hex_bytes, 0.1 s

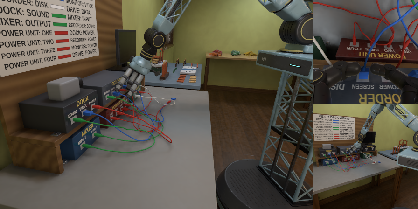R -132 280 969, -44 90 3, -16 -4 -99, 17, tips 0 -22 158, 30 125 157, 0 19 160, -30 125 157. Camera 421, 1 35 94, 100 -2 0

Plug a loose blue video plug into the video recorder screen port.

8107EF80E800800800E4B80081E7FC8008008008007EA801800800800
